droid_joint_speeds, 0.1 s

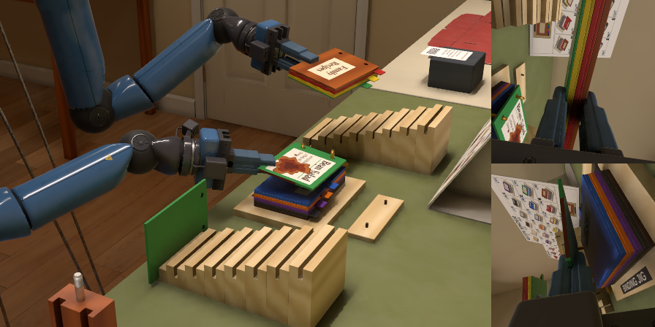R joints -47 -7 109 -52 -35 142, 498 88 905, 92 34 -18, -17 -5 -98, 4. L joints 37 1 121 67 -75 -142, 538 312 1013, 87 -46 -18, 17 -7 98, 19. Torso joints 616. Base. Camera 711 -1056 1476, -19 88 -44, 98 21 -1

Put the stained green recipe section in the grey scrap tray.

[0.01, 0.01, 0.09, 0.13, -0.06, -0.15, 1.00, 0.00, 0.00, 0.00, 0.00, 0.00, 0.00, 0.99, 0.000, 0.000, 0.000, 0.00]
